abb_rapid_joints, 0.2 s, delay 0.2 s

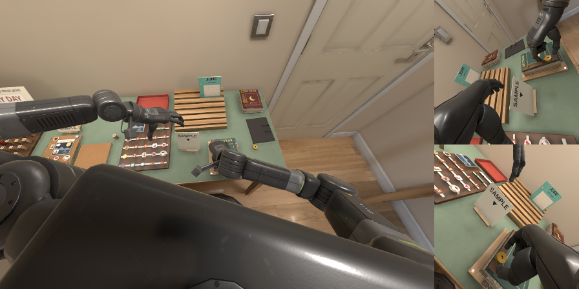R joints 39 13 -85 116 10 -83 58, 281 97 87, 1 1 -100, 81 58 1, 21, tips 15 21 124, 15 73 126, 6 43 74, -10 40 66, -22 39 60. L joints 95 94 -121 128 79 -34 -10, 307 315 163, 0 0 -100, -73 68 0, 96, tips 15 23 117, 21 -117 118, 4 -118 119, -13 -118 115, -28 -115 94. Torso joints 396. Base. Head 17 62. Camera 51 22 669, 45 14 -88, 29 -96 0
T_ROB_R: MoveAbsJ [39.4,12.9,-85.1,116.1,9.7,-82.9,57.9], vmax, fine, tool0;
T_ROB_R: g_MoveTo 21.3;
T_ROB_R: Set_thumb [15.1,21.5,124.3];
T_ROB_R: Set_index [14.9,72.6,125.6];
T_ROB_R: Set_middle [6.1,42.9,73.7];
T_ROB_R: Set_ring [-10.0,40.1,66.0];
T_ROB_R: Set_little [-21.5,38.6,59.7];
T_ROB_L: MoveAbsJ [94.8,94.1,-120.6,128.4,79.0,-33.6,-9.6], vmax, fine, tool0;
T_ROB_L: g_MoveTo 96.0;
T_ROB_L: Set_thumb [15.0,23.3,117.1];
T_ROB_L: Set_index [21.0,-117.0,117.7];
T_ROB_L: Set_middle [3.9,-117.5,118.9];
T_ROB_L: Set_ring [-12.5,-118.0,114.9];
T_ROB_L: Set_little [-28.3,-114.9,94.4];
Set_torso [395.9];
Set_base [0.0,0.0,0.0];
Set_head [16.9,61.9];

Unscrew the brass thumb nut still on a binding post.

T_ROB_R: MoveAbsJ [35.9,10.3,-84.7,114.1,3.7,-88.4,64.4], vmax, fine, tool0;
T_ROB_R: Set_thumb [15.2,21.6,124.3];
T_ROB_R: Set_index [14.8,72.3,125.6];
T_ROB_R: Set_middle [6.1,43.1,74.0];
T_ROB_R: Set_ring [-10.1,40.1,65.5];
T_ROB_R: Set_little [-21.3,38.6,59.7];
T_ROB_L: MoveAbsJ [94.8,94.1,-120.6,128.4,78.9,-33.6,-9.5], vmax, fine, tool0;
T_ROB_L: Set_thumb [15.1,23.0,117.2];
T_ROB_L: Set_index [21.1,-116.9,117.1];
T_ROB_L: Set_middle [3.9,-118.3,118.5];
T_ROB_L: Set_ring [-12.6,-117.9,114.6];
T_ROB_L: Set_little [-28.1,-115.2,94.1];
Set_base [0.0,-0.1,0.0];
